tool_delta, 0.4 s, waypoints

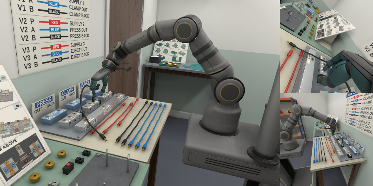R -157 285 816, -7 99 -8, -68 -11 -72, 10, tips 13 23 104, 13 55 105, 5 37 62. Base. Camera 402, 2 31 95, 100 -7 0

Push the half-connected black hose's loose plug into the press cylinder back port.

R571559520499563495501t500499501i500500500m500500500
